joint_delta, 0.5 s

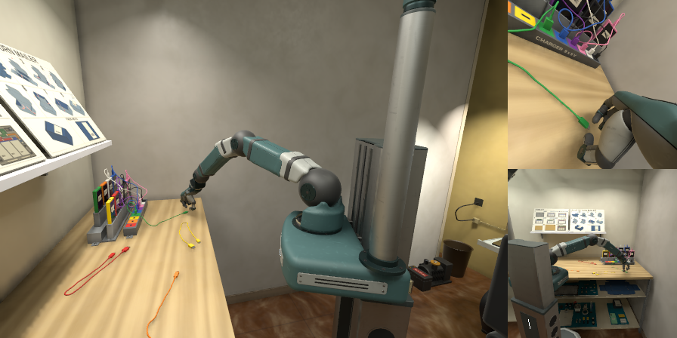R joints 39 68 58 15 -11, 654 -467 24, -4 -12 -99, 87 -50 2, 12, tips 17 28 106, 17 66 107, 6 43 74. Torso joints 650. Base. Camera 140 686 501, 15 -97 -20, -99 -16 3

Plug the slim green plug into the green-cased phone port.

R491570403522515495t500504501i500495501m500500500 B500500500
